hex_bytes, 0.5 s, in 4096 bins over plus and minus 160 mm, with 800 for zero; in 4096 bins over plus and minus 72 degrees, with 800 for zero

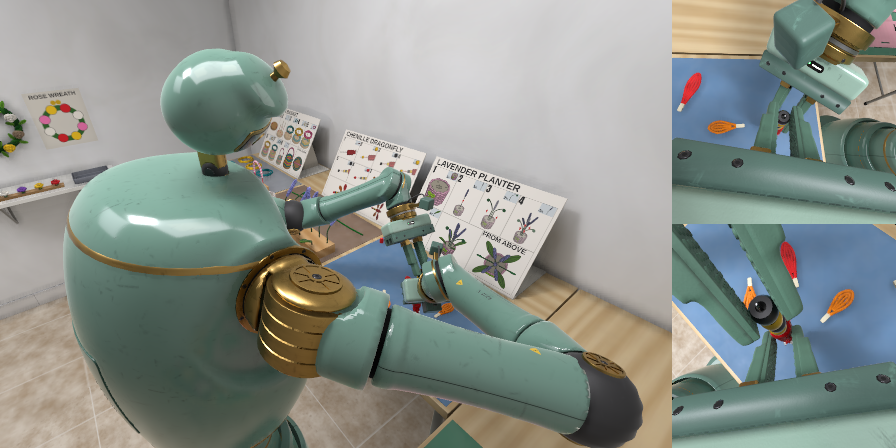R 184 588 627, -3 80 60, 100 -1 5, 19. L 183 509 639, 27 73 -63, -92 0 -39, 14. Base. Camera 688, -1 51 86, 100 2 0

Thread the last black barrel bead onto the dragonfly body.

800800800800800800FEB7EE80C811800800800BF4800800800
